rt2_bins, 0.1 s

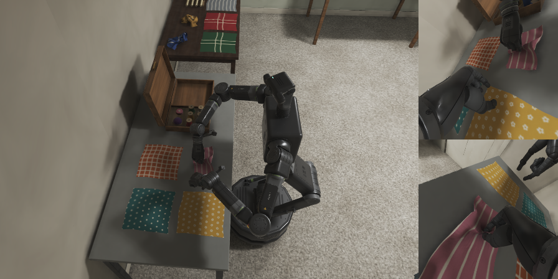R 433 25 817, 0 -1 -100, -11 99 -1, 0, tips 15 38 124, 17 53 126, 6 45 63, -10 42 56, -22 41 51. L 418 252 922, 0 0 -100, -77 64 0, 21, tips 15 -22 125, 15 -72 126, 7 -44 74, -10 -40 66, -22 -39 60. Base. Camera 285 1045 2336, 6 -62 -78, -100 -7 -2

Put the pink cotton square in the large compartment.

0 128 128 132 128 128 128 255 128 128 128 128 128 128 128 128 128 128 128 128 128 128 128 128 128 128 128 128 128 199 128 128 128 128 128 128 128 128 128 128 128 128 128 128 128 128 128 128
